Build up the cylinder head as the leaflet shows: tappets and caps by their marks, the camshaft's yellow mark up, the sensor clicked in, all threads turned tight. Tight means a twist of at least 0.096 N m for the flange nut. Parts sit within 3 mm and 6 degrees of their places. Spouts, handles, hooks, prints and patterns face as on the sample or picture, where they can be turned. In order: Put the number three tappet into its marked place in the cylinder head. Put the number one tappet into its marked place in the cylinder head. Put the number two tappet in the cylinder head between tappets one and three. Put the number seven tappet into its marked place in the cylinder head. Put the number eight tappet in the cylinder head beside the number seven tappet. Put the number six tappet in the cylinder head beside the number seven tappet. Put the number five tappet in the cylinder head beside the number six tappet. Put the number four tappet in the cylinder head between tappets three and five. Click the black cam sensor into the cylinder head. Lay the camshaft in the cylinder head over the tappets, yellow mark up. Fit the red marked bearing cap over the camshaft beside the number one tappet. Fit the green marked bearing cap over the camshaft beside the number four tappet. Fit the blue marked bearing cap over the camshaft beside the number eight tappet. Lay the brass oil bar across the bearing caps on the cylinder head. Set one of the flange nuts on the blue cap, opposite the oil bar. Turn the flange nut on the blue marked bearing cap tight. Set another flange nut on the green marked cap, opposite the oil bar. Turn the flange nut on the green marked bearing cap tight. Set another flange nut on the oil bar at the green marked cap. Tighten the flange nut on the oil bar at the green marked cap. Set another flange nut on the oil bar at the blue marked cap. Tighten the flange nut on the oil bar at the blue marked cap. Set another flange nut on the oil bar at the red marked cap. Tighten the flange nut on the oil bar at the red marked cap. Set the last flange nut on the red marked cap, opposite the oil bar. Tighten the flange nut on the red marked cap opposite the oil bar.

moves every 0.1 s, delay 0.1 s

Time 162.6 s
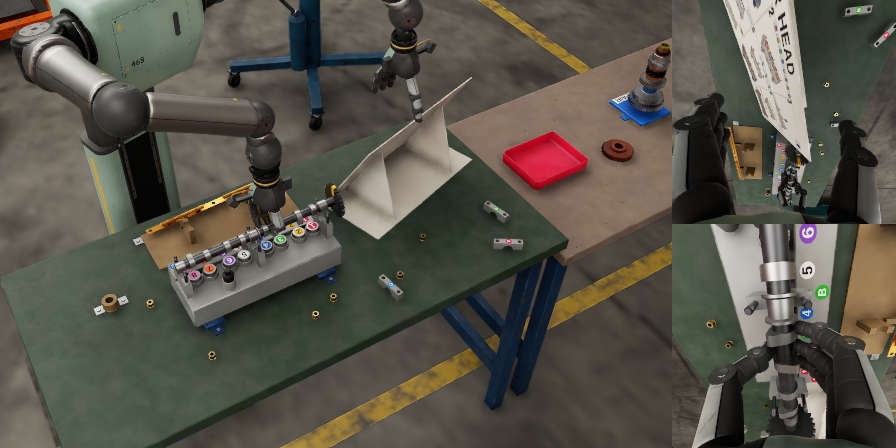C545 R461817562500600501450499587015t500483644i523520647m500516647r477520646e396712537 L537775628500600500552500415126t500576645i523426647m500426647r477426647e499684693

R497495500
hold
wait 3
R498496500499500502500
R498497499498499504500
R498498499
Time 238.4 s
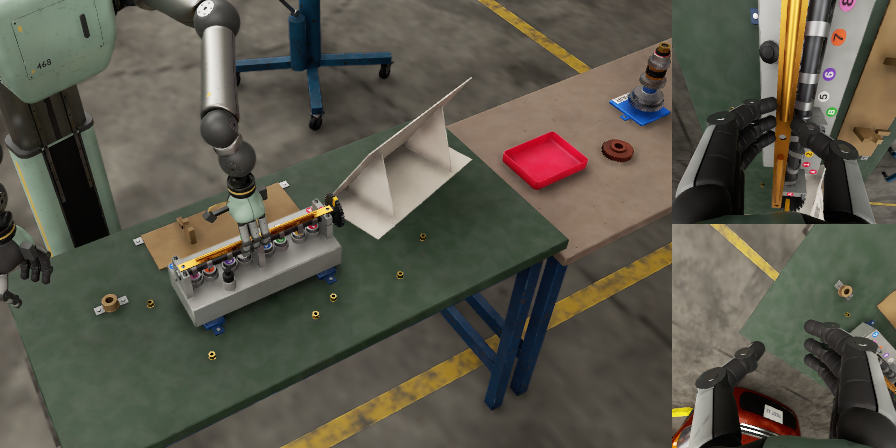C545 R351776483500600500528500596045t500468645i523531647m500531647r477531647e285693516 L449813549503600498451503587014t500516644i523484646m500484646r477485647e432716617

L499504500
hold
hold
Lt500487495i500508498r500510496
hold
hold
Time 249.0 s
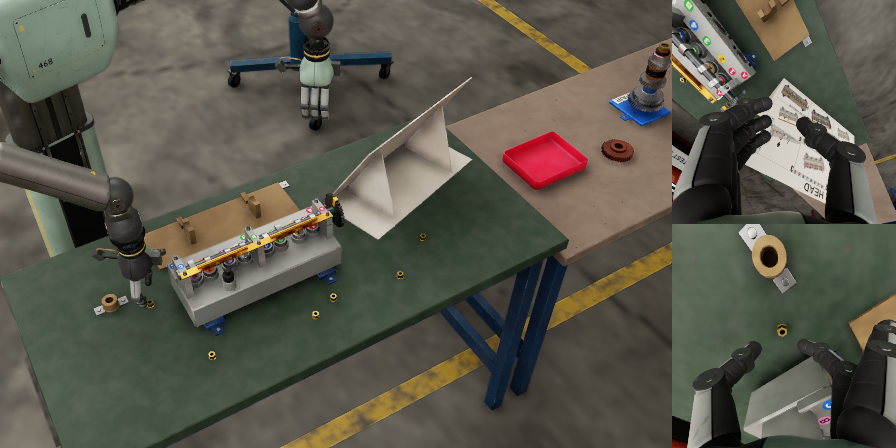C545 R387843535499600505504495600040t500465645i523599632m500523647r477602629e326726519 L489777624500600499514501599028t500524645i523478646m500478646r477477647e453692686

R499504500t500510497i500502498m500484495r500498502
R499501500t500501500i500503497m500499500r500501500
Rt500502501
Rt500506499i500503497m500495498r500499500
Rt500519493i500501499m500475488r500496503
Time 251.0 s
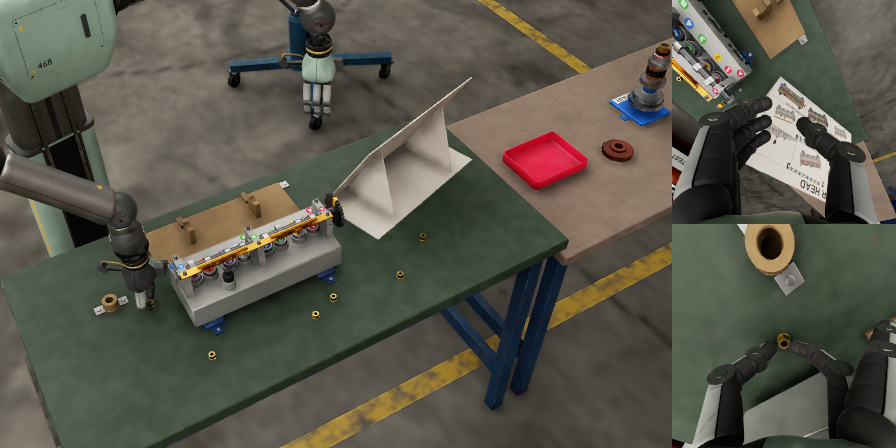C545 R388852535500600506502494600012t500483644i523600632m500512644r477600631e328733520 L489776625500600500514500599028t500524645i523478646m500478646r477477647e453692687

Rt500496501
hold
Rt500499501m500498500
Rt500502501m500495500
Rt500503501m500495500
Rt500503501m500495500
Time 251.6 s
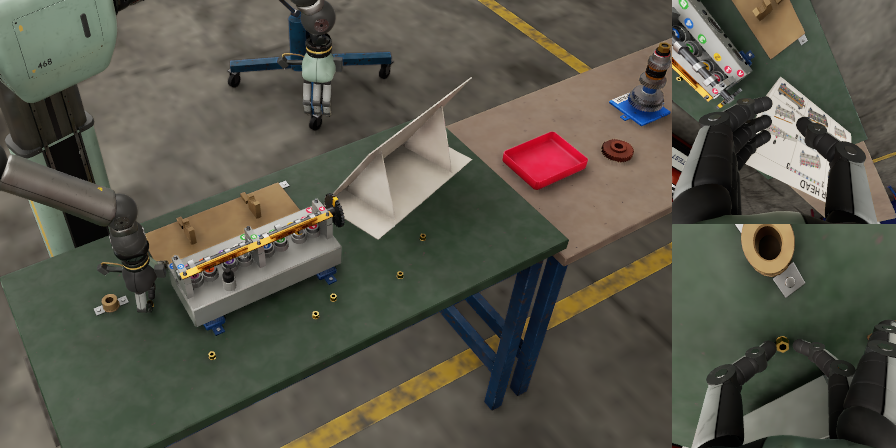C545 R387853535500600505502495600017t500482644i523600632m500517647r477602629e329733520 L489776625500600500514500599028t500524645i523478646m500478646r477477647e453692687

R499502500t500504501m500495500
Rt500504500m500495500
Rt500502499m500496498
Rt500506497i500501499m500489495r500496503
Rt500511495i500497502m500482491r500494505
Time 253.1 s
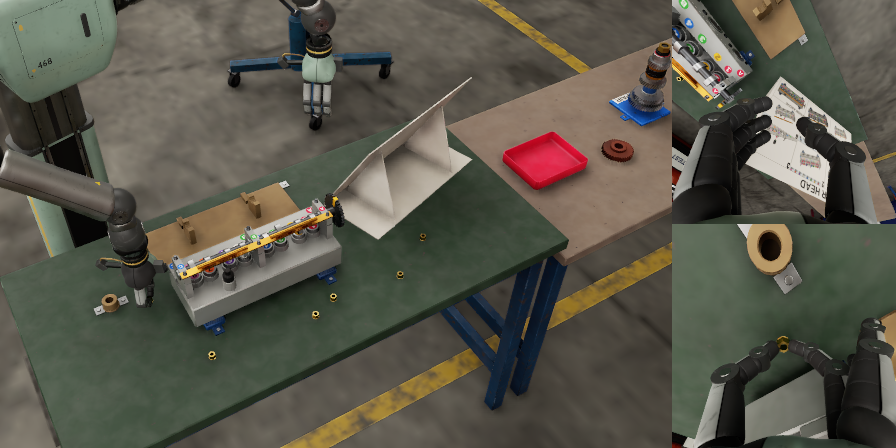C545 R388847535500600505501495600008t500486644i523589640m500512646r477583643e328730520 L489776625500600500514500599028t500524645i523478646m500478646r477477647e453691687

R498477500499478500500r500496502e511478505
R499474499499466500500e513474507
R499474500499458500500e510480506
R499475500499454500500e513480509
R499476500499451500500e514480510
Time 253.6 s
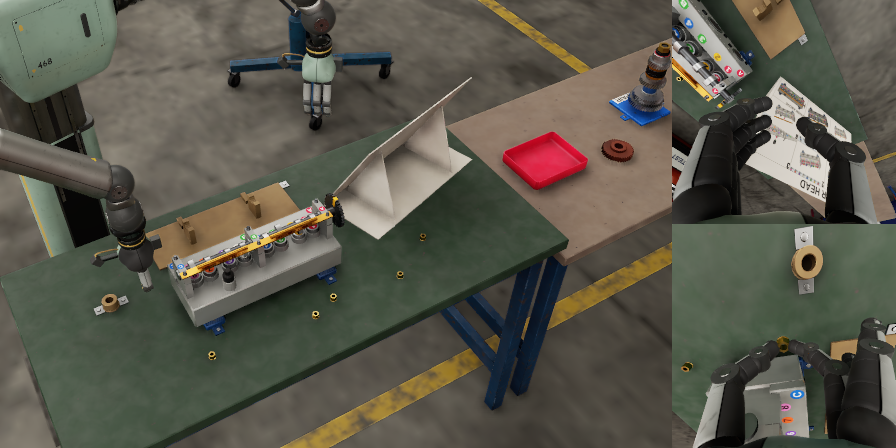C545 R388834535498600503447496585008t500486644i523589640m500512646r477578645e328719520 L489776625500600500514500599028t500524645i523478646m500478646r477477647e453692687

R500477501499451500500e513480510
R500479501499452501500e511488508
R501480500499452501500e513487510
R503481501499451500500e515483512
R505481501499452500500e515486512
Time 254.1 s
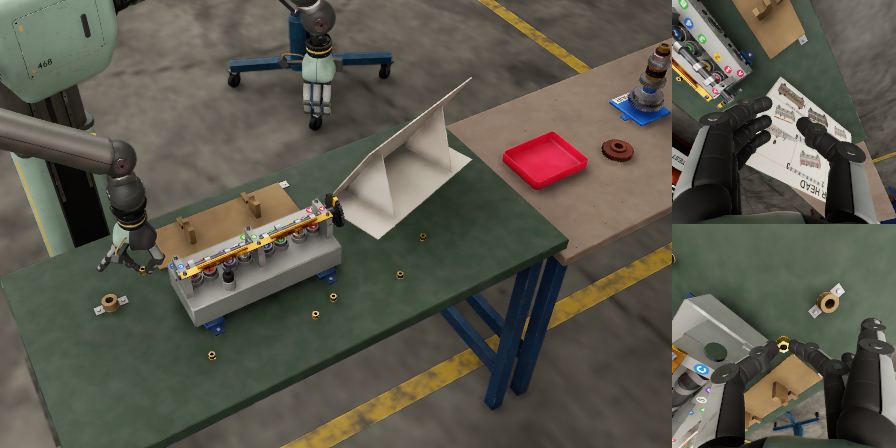C545 R389821535495600499401495509008t500486644i523589640m500512646r477578645e329709522 L489776625500600500514500599028t500524645i523478646m500478646r477477647e453692687

R507481502499452501500e517486514
R509482502499451501500e520481518
R512484503499451501500e519484517
R514485503499452501500e519490516
R518487504499452501500
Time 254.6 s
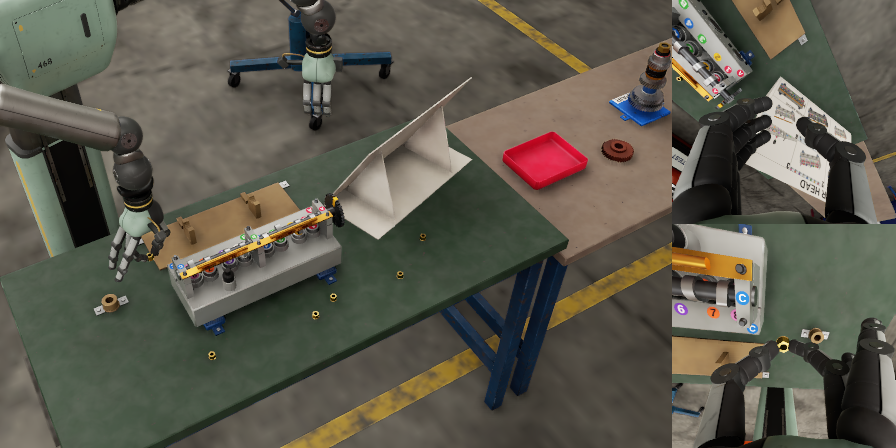C545 R395811536496600493432492427008t500486644i523589640m500512646r477578645e333700526 L489776625500600500514500599028t500524645i523478646m500478646r477477647e453692687

R521489505499453501500
R521493505499462500500
R518498504500472500500
R512505502500483500500
R505510500500493500500
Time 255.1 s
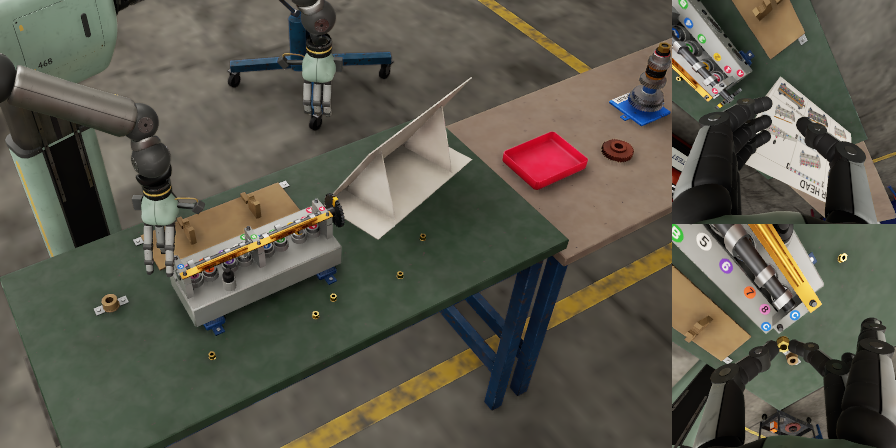C545 R406807538500600491496491400008t500486644i523589640m500512646r477578645e340695534 L489776625500600500514500599028t500524645i523478646m500478646r477477647e453692687

R501509500
R499504500
hold
R498501500
hold
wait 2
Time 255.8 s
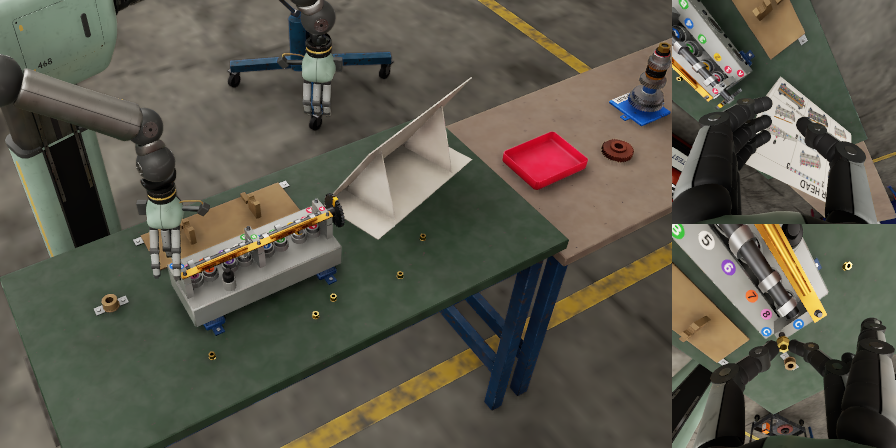C545 R408810539500600491499491400008t500486644i523589640m500512646r477578645e342697535 L489776625500600500514500599028t500524645i523478646m500478646r477477647e453692687

Ri500503498r500508496
hold
Rr500508496
Ri500503498r500508495
Ri500503498r500508495
Rr500507495
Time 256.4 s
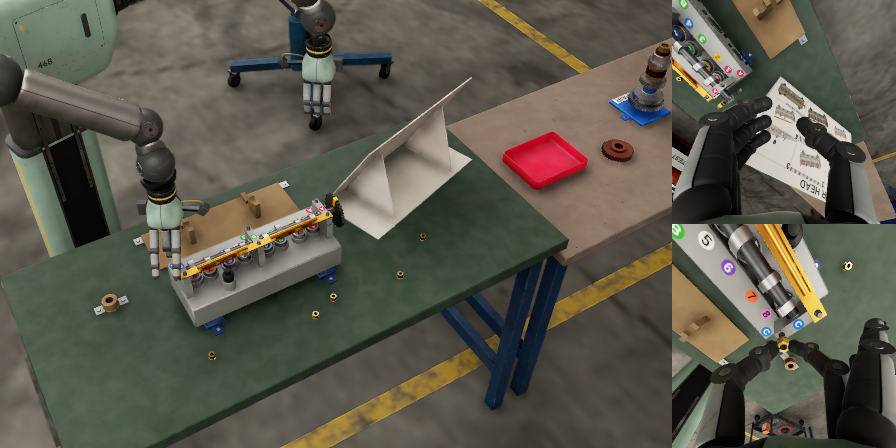C545 R408810539500600491499491400008t500486644i523592638m500512646r477587641e342697535 L489776625500600500514500599028t500524645i523478646m500478646r477477647e453692687

Ri500503498r500507495
Ri500503498r500507495
hold
hold
R497502499
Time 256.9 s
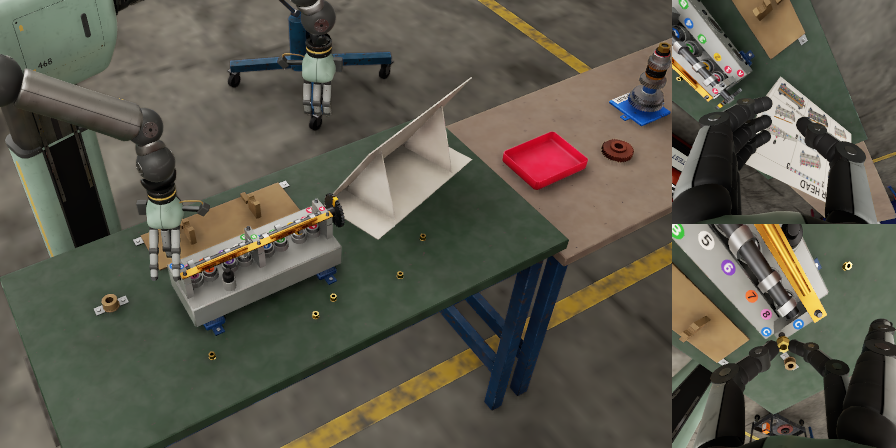C545 R408810539500600491499491400008t500486644i523596635m500512646r477599632e342697535 L489776625500600500514500599028t500524645i523478646m500478646r477477647e453692687

R497503499
R497505499
R498506500
R498507500
R498507499
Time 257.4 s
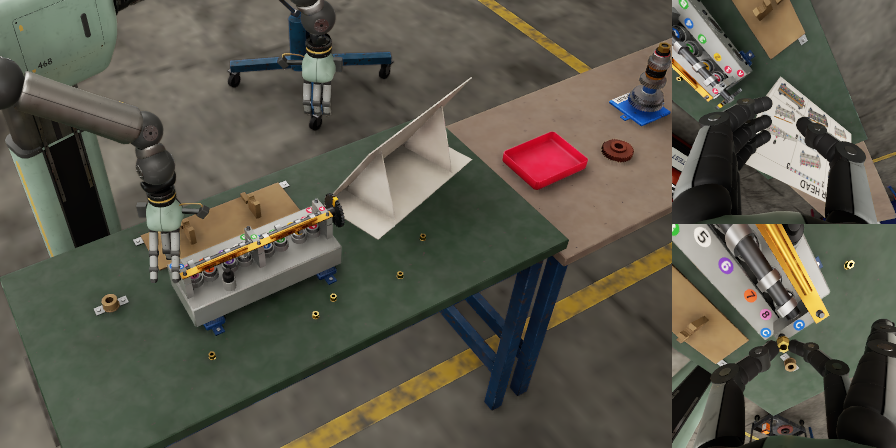C545 R407812539500600491499491400008t500486644i523596635m500512646r477599632e343698534 L489776625500600500514500599028t500524645i523478646m500478646r477477647e453692687

R498506499
R498505500
hold
hold
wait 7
R498501499501511499500
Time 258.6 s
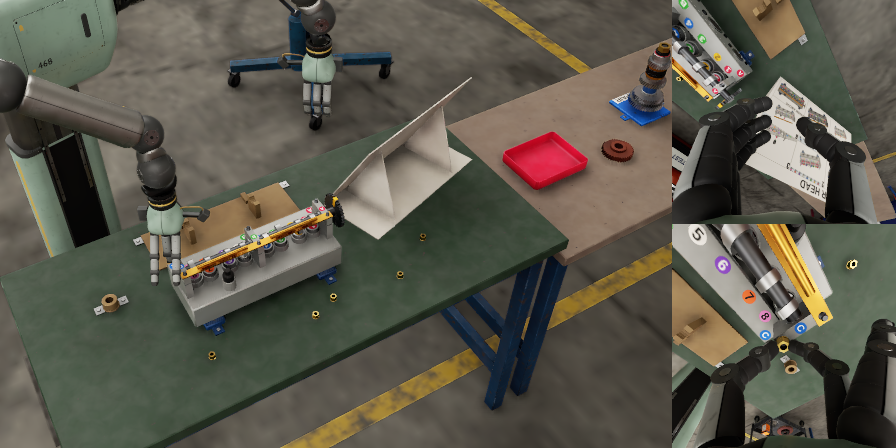C545 R407814539500600491499491400008t500486644i523596635m500512646r477599632e343700534 L489776625500600500514500599028t500524645i523478646m500478646r477477647e453692687

R498501499502525498500e504518497
R498500499503539498500
R498500498504550498500
R499500498504555498500
R499500498503556498500
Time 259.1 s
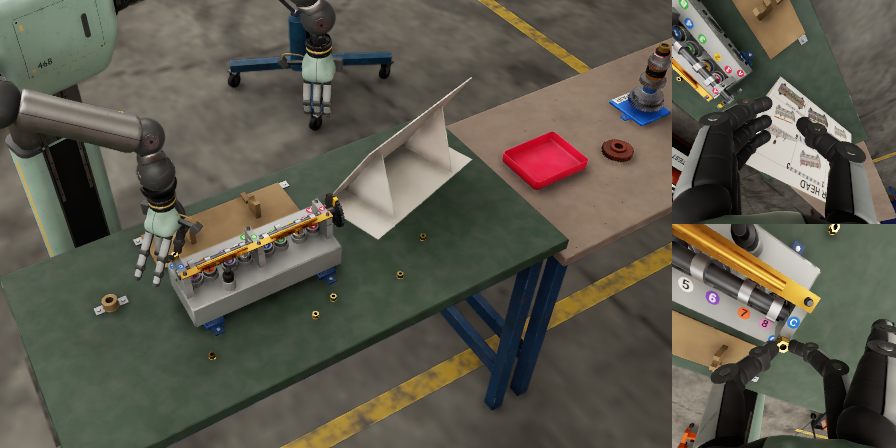C545 R407815539500600495447496415008t500485644i523596635m500511646r477599632e340707529 L489776625500600500514500599028t500524645i523478646m500478646r477477647e453692687

R499500498503557499500
R499500498503556500500e508512504
R499500498502556500500
R499500498500557500500
R499500498500557500500e509504506
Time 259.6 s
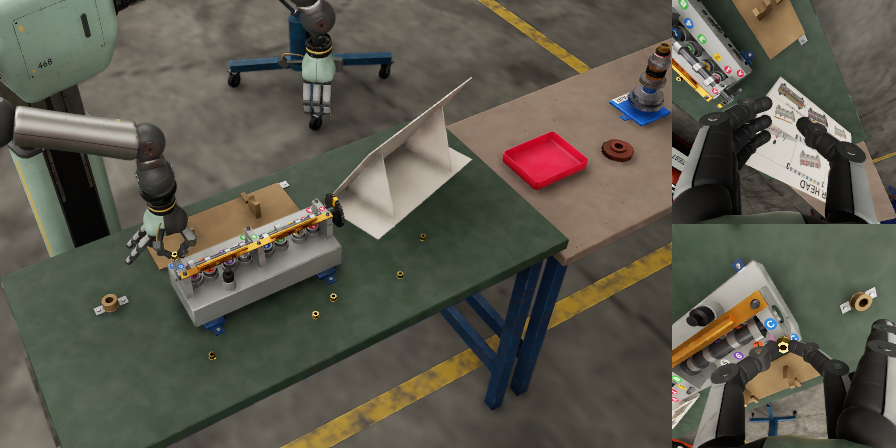C545 R407815539500600500400499505008t500485644i523596635m500511646r477599632e337715526 L489776625500600500514500599028t500524645i523478646m500478646r477477647e453692687

R498500498500556500500e512496509
R498500497500556500500
R498500497500556500500e511499508
R498500497500556500500e512496509
R498499498500556501500e511499508
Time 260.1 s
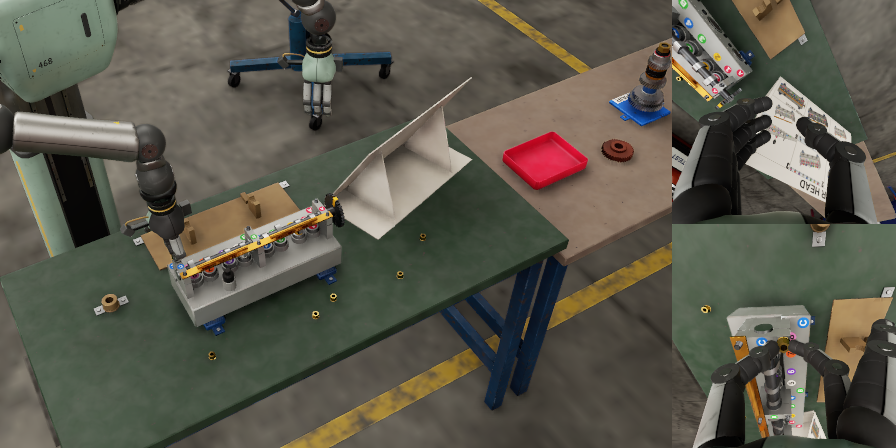C545 R407815539500600500456500590008t500486644i523596635m500512646r477599632e337717525 L489776625500600500514500599028t500524645i523478646m500478646r477477647e453692687

R497500498501556501500e512498509
R497500498500556500500e511499508
R497500498500556500500e511498508
R497500498500556500500
R497499499500555501500e513501509
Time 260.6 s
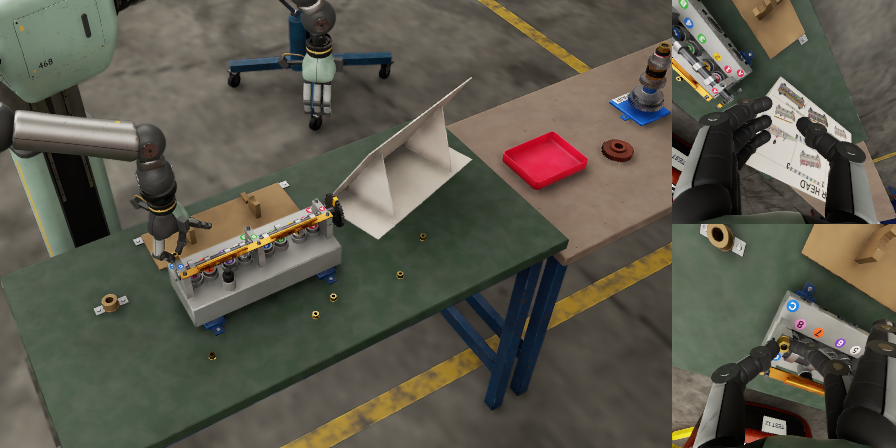C545 R407815539500600500558500582008t500486644i523596635m500512646r477599632e337716525 L489776625500600500514500599028t500524645i523478646m500478646r477477647e453692687

R498500499501556501500e511498508
R498500499501556500500e512498509
R498499499500556500500e512497509
R498500499500556500500e511499508
R498500499500552500500
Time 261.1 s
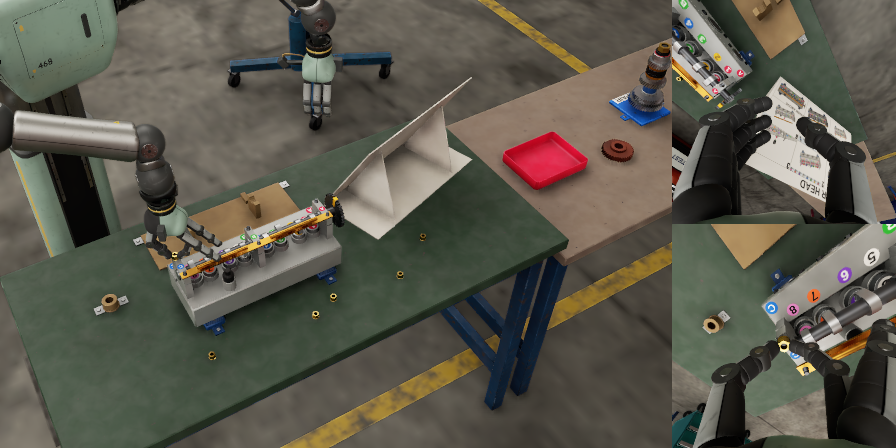C545 R407815539500600500600500490008t500486644i523596635m500512646r477599632e337716525 L489776625500600500514500599028t500524645i523478646m500478646r477477647e453692687

R498499499500532500500
R498499499500512500500
hold
hold
R498500499500498500500t500509496i500502498m500486494r500502498
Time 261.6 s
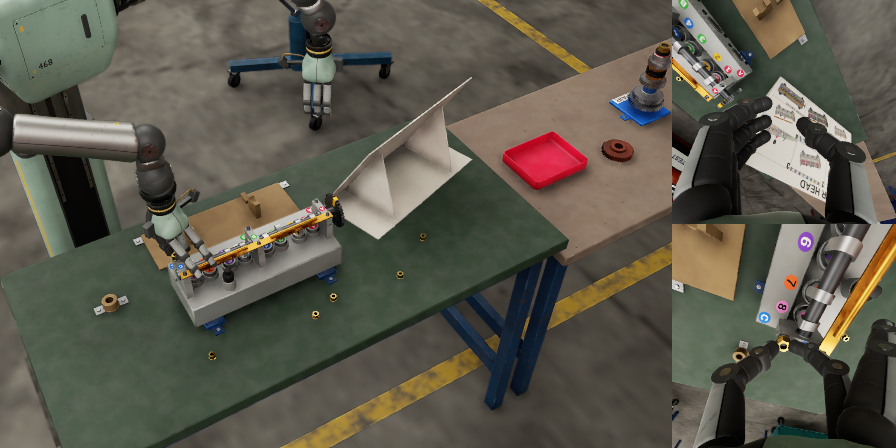C545 R407815539500600500582500443008t500486644i523596635m500512646r477599632e336718525 L489776625500600500514500599028t500524645i523478646m500478646r477477647e453692687

R498500499500497500500t500503499i500501499m500495498r500501499
R498500499500494500500t500499500i500500501m500501500r500499500
R498500499500488500500
R498500500500470500500t500499500i500499501m500501500r500501499e514490511
R499500501500452499500
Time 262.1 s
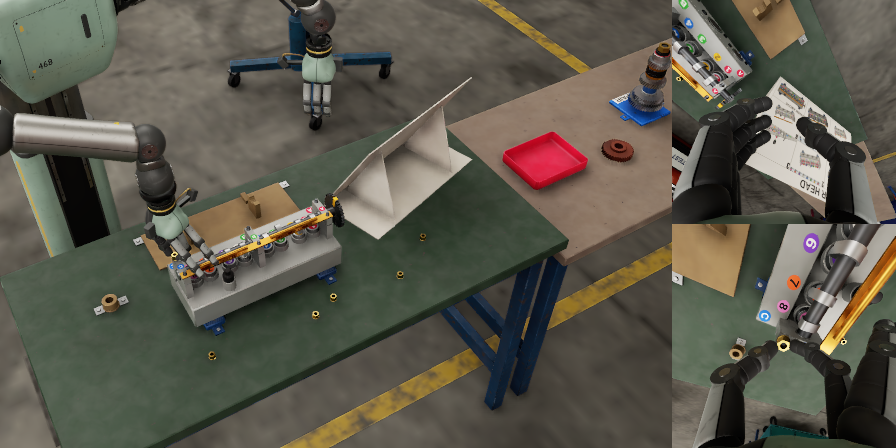C545 R407815538500600500587500451012t500484645i523597634m500514647r477596635e336718525 L489776625500600500514500599028t500524645i523478646m500478646r477477647e453692687

R499500501500444499500t500497500m500502500
R498501501499443499500m500502499e516485514
R498501501499443499500m500502499
R498500500499442499500t500500499m500501500
R498501500500443500500t500500499i500503498r500505496e516486516
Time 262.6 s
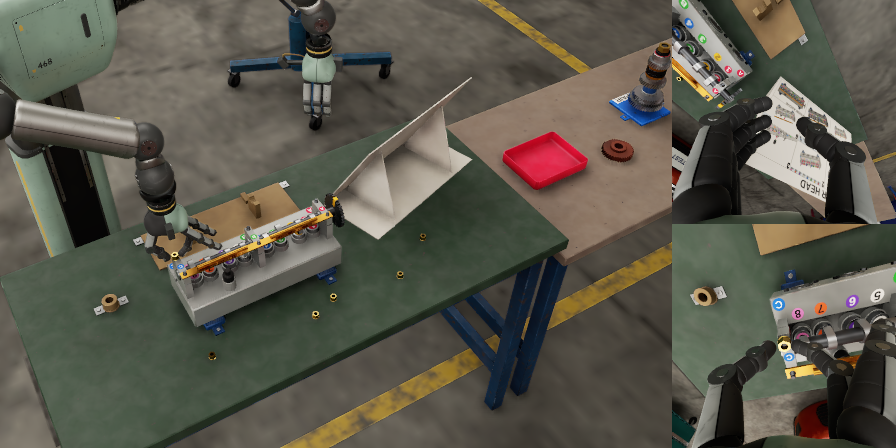C545 R407815539500600500588500547017t500481645i523596635m500516646r477596635e338710527 L489776625500600500514500599028t500524645i523478646m500478646r477477647e453692687

R498501500500444500500t500499500i500504496r500504497
R498500500499443499500i500504496m500501500r500504497
R498500499499443499500t500499501r500504496
R498501500499443500500i500505495r500503497e513494513
R498501500500443499500i500506495r500503497e511500509
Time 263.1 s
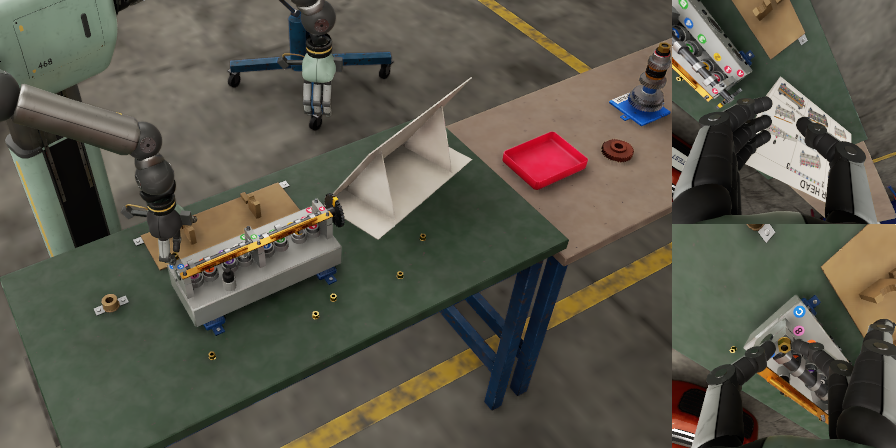C545 R407815538500600500500500600019t500481645i523596634m500518646r477600632e341702531 L489776625500600500514500599028t500524645i523478646m500478646r477477647e453692687

R498501500500442499500r500503498e509502507
R498500499499443499500e511501509
R498500500499443499500r500503497e511501509
R498500500499444499500e511503508
R498501499499443499500e510504507
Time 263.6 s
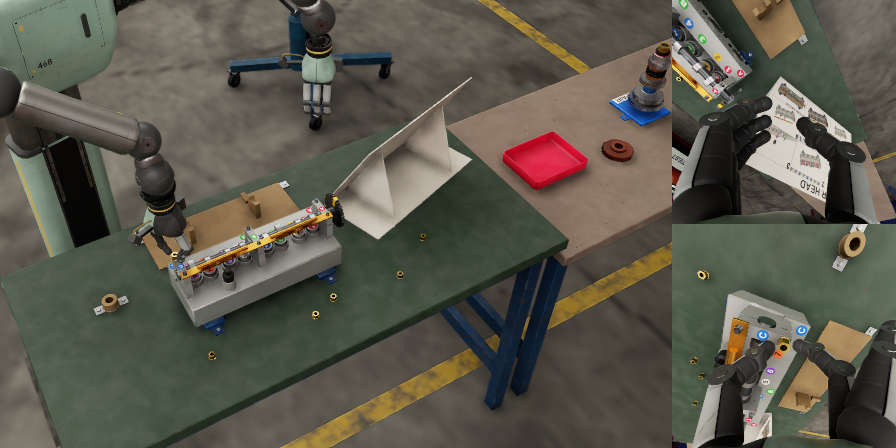C545 R407815539500600500412500548020t500480645i523602630m500518646r477601630e341701532 L489776625500600500514500599028t500524645i523478646m500478646r477477647e453692687

R498501499500443500500e510502508
R498500500500443500500e511501509
R499500500499443499500e510501508
R498501500499443499500e510501508
R498501500500443499500e511501509
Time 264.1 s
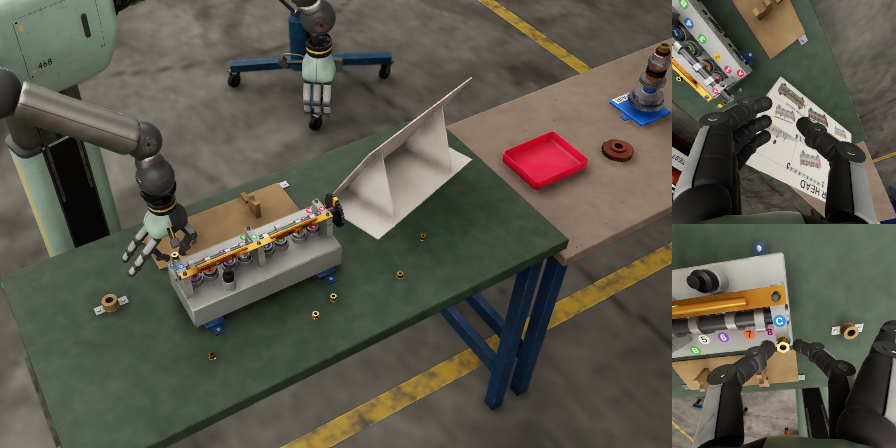C545 R407814538500600500416500445020t500480645i523602630m500518646r477603629e341701532 L489776625500600500514500599028t500524645i523478646m500478646r477477647e453692687

R498500500500442499500e510501508
R498500500499447499500
R498501500499468500500
R498501500500488500500
hold
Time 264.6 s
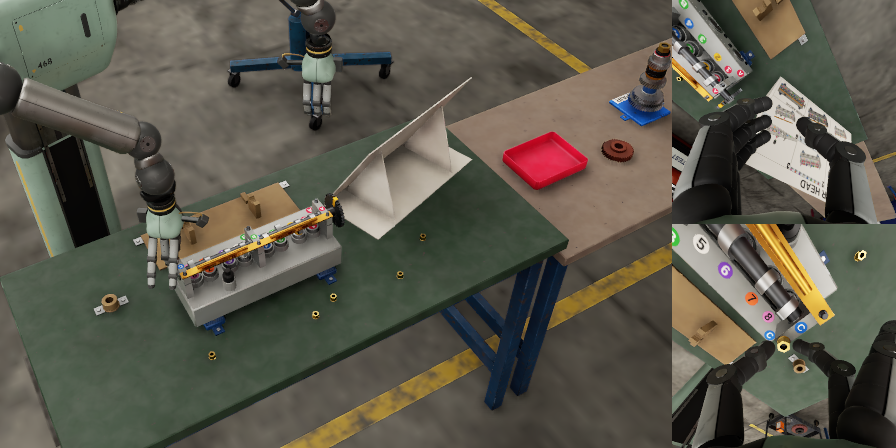C545 R407815539500600499494499400020t500480645i523602630m500518646r477603629e342700533 L489776625500600500514500599028t500524645i523478646m500478646r477477647e453692687

hold
R498500499t500503501i500502498m500498500r500501499
Rt500507499m500495498
Rm500494498
Rt500508498m500495498
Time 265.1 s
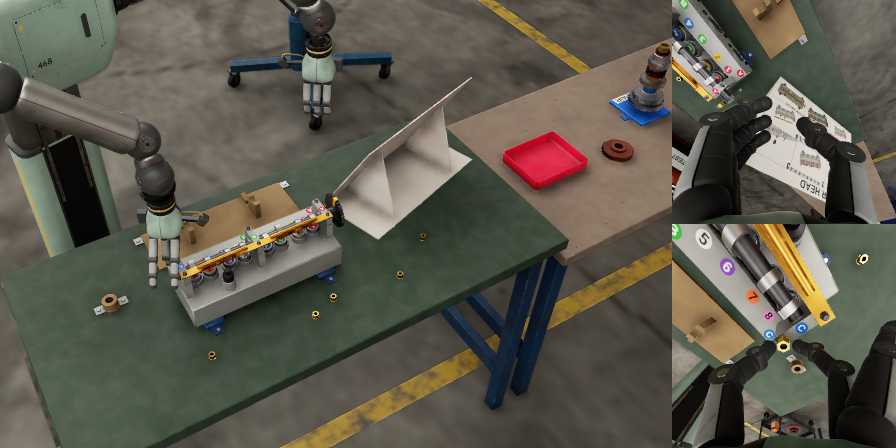C545 R407815538500600500495500400016t500482645i523603629m500516646r477603628e342700533 L489776625500600500514500599028t500524645i523478646m500478646r477477647e453692687

Rt500508498m500496499
Rm500496499
Rm500495499
hold
hold
Rm500495498
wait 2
R499501499500525500500e505518498
R499501499500549500500
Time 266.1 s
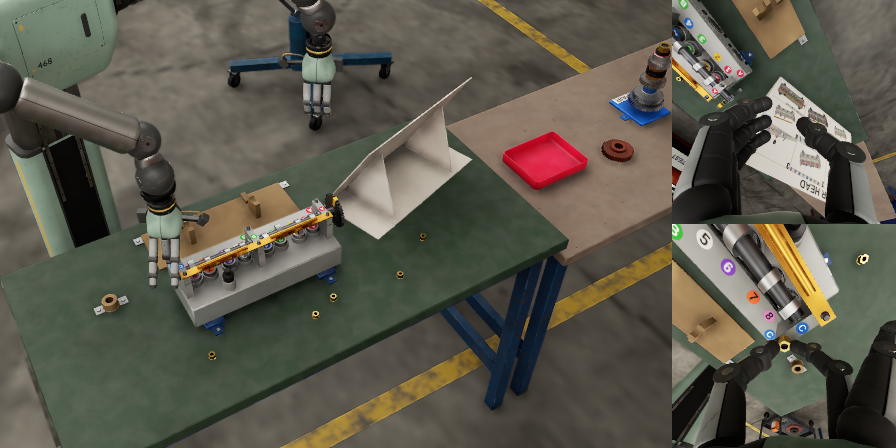C545 R407814539500600500491500400010t500486645i523603629m500514645r477603628e342700533 L489776625500600500514500599028t500524645i523478646m500478646r477477647e453692687

R498501498501558500500
R499501498501559500500
R499501498500560501500
R498500498500559501500
R498500498500559500500e508511504
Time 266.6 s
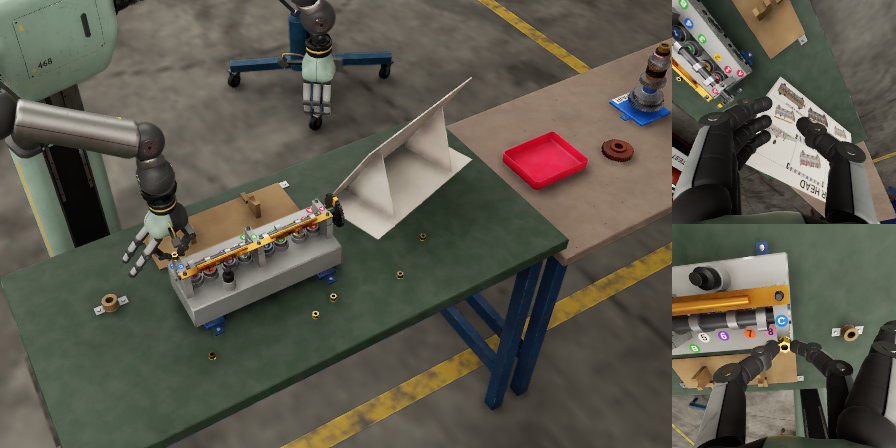C545 R408815539500600500408500462010t500486645i523603629m500514645r477603628e338711527 L489776625500600500514500599028t500524645i523478646m500478646r477477647e453692687

R498501498501558500500
R498501499501559501500
R497501499501559501500
R497500499500559500500e509506506
R497500499500558500500e512497509
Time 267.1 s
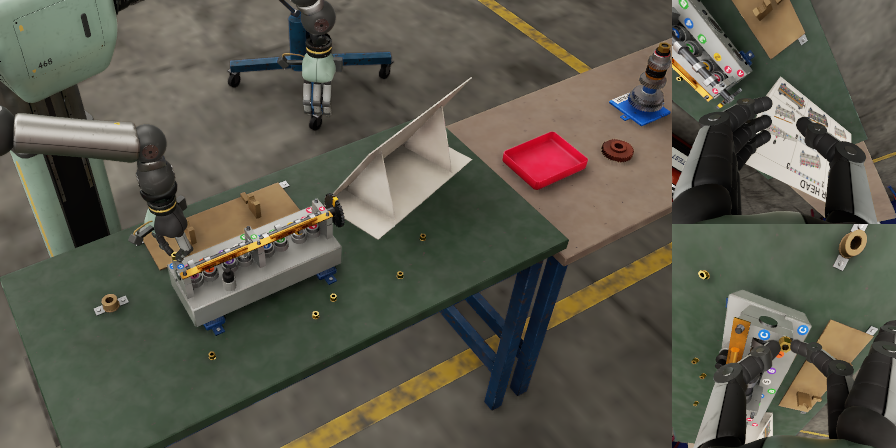C545 R408815539500600500424500565010t500487645i523603629m500515645r477603628e337718525 L489776625500600500514500599028t500524645i523478646m500478646r477477647e453692687

R498500500501559501500e513498509
R498500500501559501500e513500509
R498501500501559500500e512498509
R498500500501557500500e512499509
R498500500501558500500e511499508
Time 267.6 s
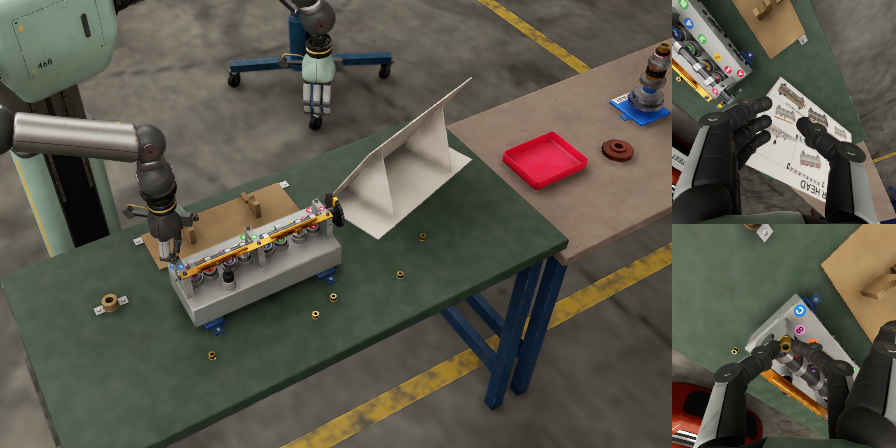C545 R407815538500600500525500597010t500487645i523603629m500515646r477603628e337717525 L489776625500600500514500599028t500524645i523478646m500478646r477477647e453692687

R499501500500559500500e510500507
R499500500500558500500e511499508
R499500500501558500500e511501508
R499500500501558500500e511500508
R499500499501558500500e511499508
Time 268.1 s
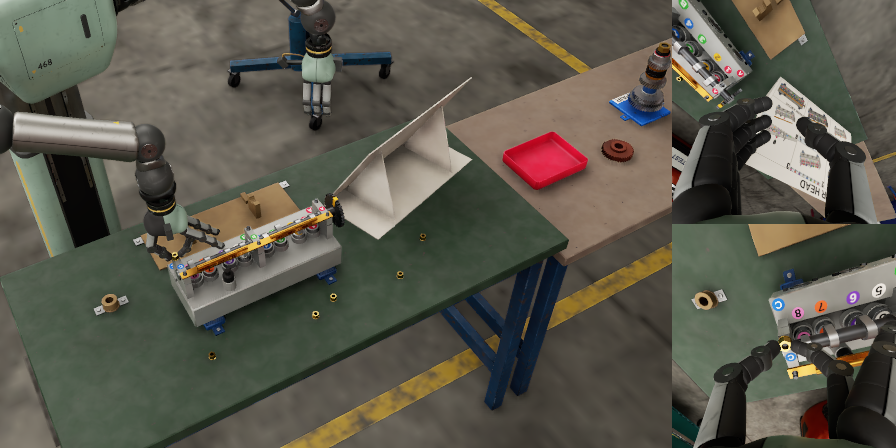C545 R407815539500600500598500522010t500487645i523603629m500515645r477603628e337717525 L489776625500600500514500599028t500524645i523478646m500478646r477477647e453692687

R500500499501559500500e513501509
R500500499501554500500
R499500499500534500500
R499501499500513500500
hold
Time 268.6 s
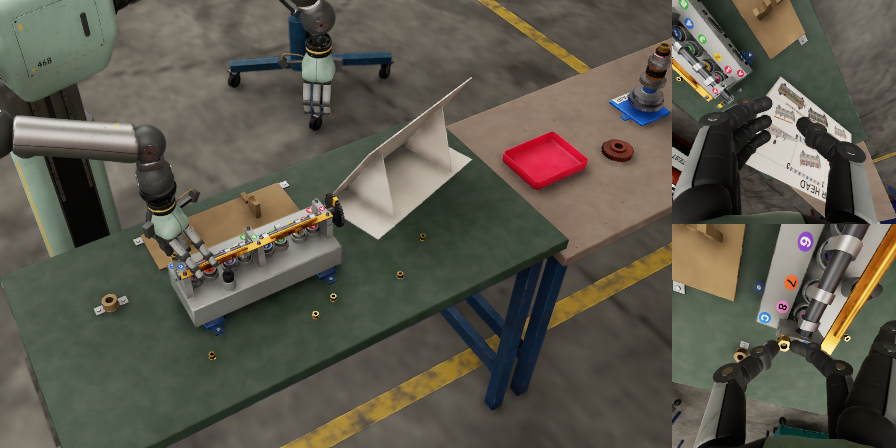C545 R407815539500600500581500441010t500486645i523603629m500514645r477603628e336719525 L489776625500600500514500599028t500524645i523478646m500478646r477477647e453691687

hold
R499500499500498499500t500505498m500496499e511495508
R499500499500497499500t500502500i500501500m500499500e511492509
R499500499500494500500t500499500m500501500e513492511 Le500504503
R499500500500488500500
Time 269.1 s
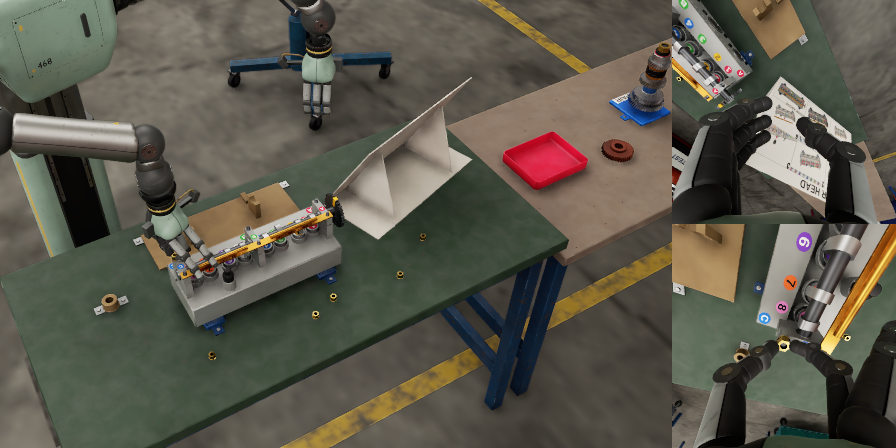C545 R407815539500600500582500442011t500485646i523603629m500514645r477603628e336718525 L489776625500600500514500599028t500524645i523478646m500478646r477477647e453692687

R499500500499470499500t500499500i500499501m500501500e515488512
R498502500499451499500i500501500m500502500
R498500500499444500500t500498499m500502500
R498500500500444500500m500501500
R499500500500443499500
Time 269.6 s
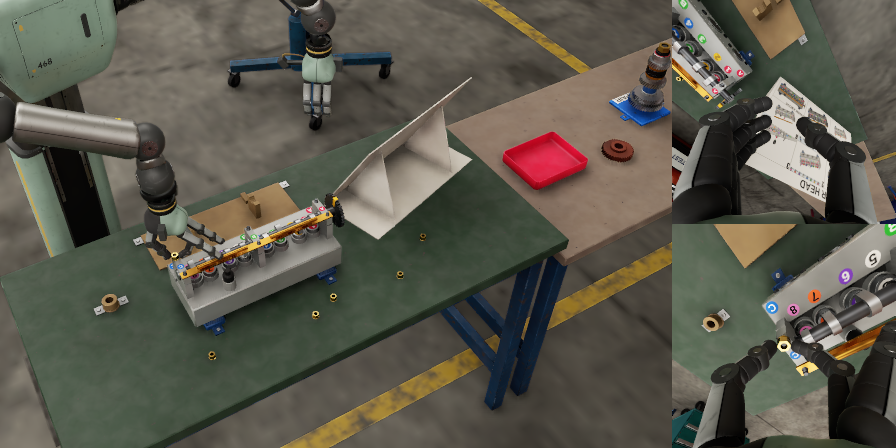C545 R407815539500600500599500513016t500483646i523603629m500516645r477603628e338712527 L489776625500600500514500599028t500524645i523478646m500478646r477477647e453691687

R498501500500442499500t500499500m500499500
R498501500499441499500t500498500i500501499m500500501
R497501501499442500500m500501501r500499501e516485517
R498501500499442500500t500499500
R498500500500441499500e516484519
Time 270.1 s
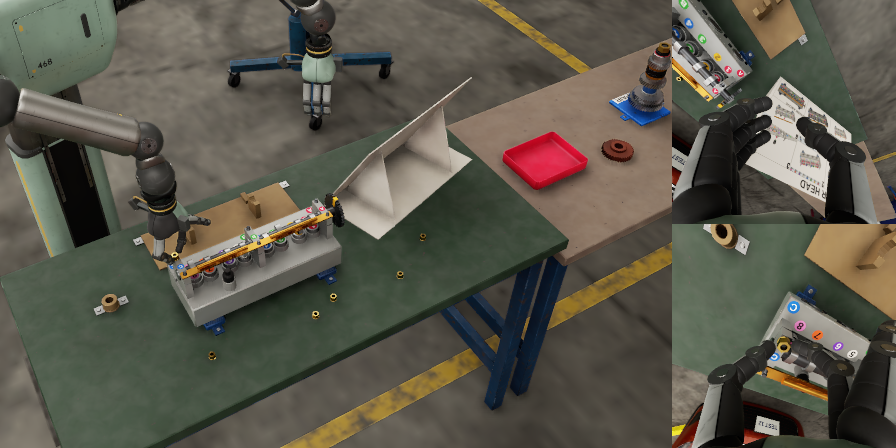C545 R407815539500600500533500594018t500481645i523601631m500516646r477603628e340705530 L489776625500600500514500599028t500524645i523478646m500478646r477477647e453691687

R498500500500442499500
R498500500499444499500i500502498
R498501500499444499500e513498512
R498501500500445500500m500501501e509503507
R498501499500444500500e510502508
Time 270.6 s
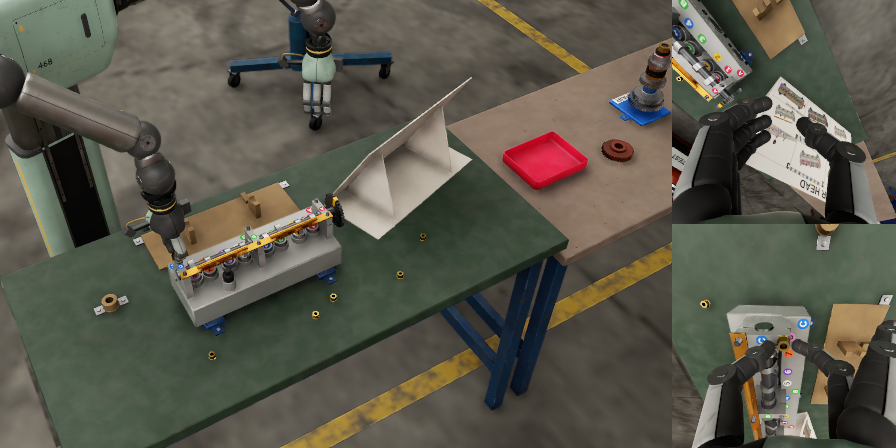C545 R408815539500600500433500574018t500481645i523601631m500517646r477603629e343698535 L489776625500600500514500599028t500524645i523478646m500478646r477477647e452691687

R498500499499444499500m500501500e510500509
R498500500499444499500e509503507
R498501500500444499500e509502508
R498501500500445499500e510501509
R498500500499444499500e510501508
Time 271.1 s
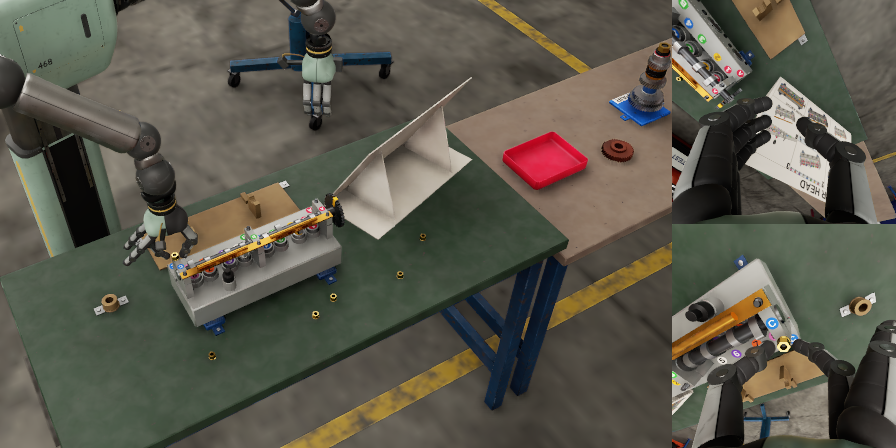C545 R407815538500600500402500478019t500481645i523601631m500518646r477603629e343698535 L489776625500600500514500599028t500524645i523478646m500478646r477477647e452691687

R498500500499445499500e510502508
R498501500500445500500e510503508
R498501500500445500500e511502509
R499500500500444499500e510501509
R498501499500451499500
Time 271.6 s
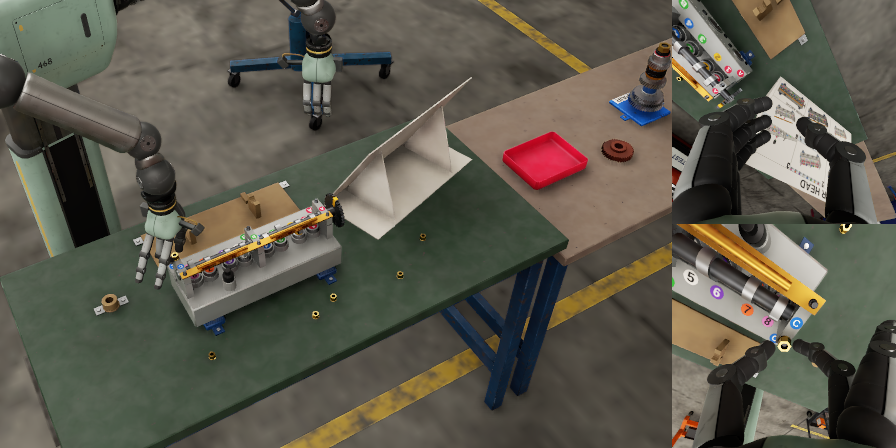C545 R407815539500600500470500404020t500481645i523601631m500518646r477603629e343698535 L489776625500600500514500599028t500524645i523478646m500478646r477477647e453691687

R498501499500472499500
hold
R498500500500499500500
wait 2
Rt500506499i500502498m500497500r500501499
Rt500507498m500494498
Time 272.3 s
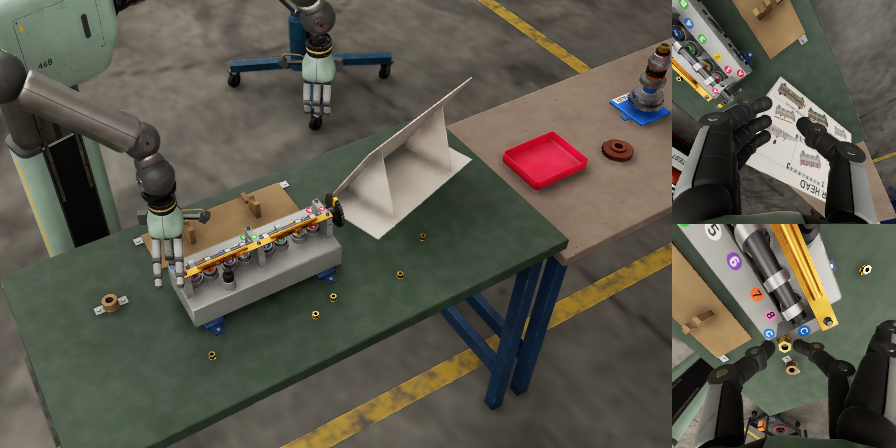C545 R408815539500600500506500400020t500481645i523601631m500518646r477603629e344696536 L489776625500600500514500599028t500524645i523478646m500478646r477477647e452691687

Rt500507498
Rt500507498i500502498m500494498
Rt500506499
Ri500502498
Ri500502498m500494498
Rt500504499
Ri500502498
Ri500502498
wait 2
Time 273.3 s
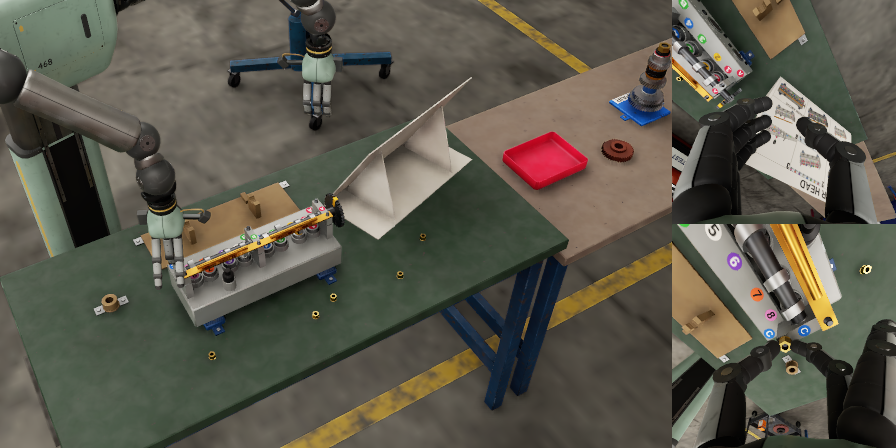C545 R408815539500600500506500400010t500487645i523598633m500515646r477603628e344696536 L489776625500600500514500599028t500524645i523478646m500478646r477477647e452691687

R499501499500523500500e502522492
R498501499500546500500e498533485
R497501498500554500500
R498501498500553501500
R498501499500554501500
